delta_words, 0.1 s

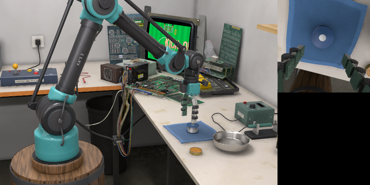R 229 632 1623, -1 100 -1, 33 -1 -94, 84. Camera 715, 0 31 95, 100 -1 0

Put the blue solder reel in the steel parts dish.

R right 14 down 7 away 13 tipaway 0
